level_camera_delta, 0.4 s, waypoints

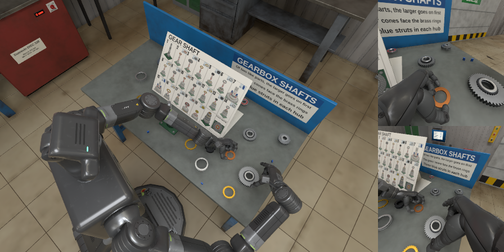R 299 974 318, -43 87 25, 50 0 86, 72, tips 15 -12 123, 15 106 124, 6 44 74, -10 40 66, -21 39 60. L 218 1130 479, 40 79 -47, -77 0 -64, 32, tips 15 -14 114, 15 -79 115, 6 -44 74, -10 -40 66, -21 -39 59. Base. Camera 1924, -1 86 51, 100 1 0

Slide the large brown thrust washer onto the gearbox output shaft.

R500500500500500500499t500500500i500500500m500500500r500500500l500500500 L500504500500500500503t500502498i500497498m500500501r500500500l500500501 B500500500
